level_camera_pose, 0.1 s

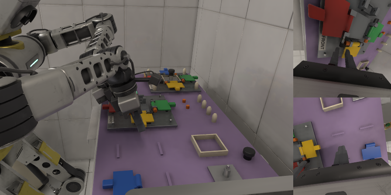R -6 352 524, 34 94 5, 13 1 -99, 0. L -71 394 690, 46 88 6, 87 -47 16, 20. Base. Camera 461, 1 44 90, 100 -3 0
R498588381534594505513501401000 L482599422546588506587453516020 B500500500

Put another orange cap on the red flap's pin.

R498588381534594505513501401001 L484594424547588503581456539036
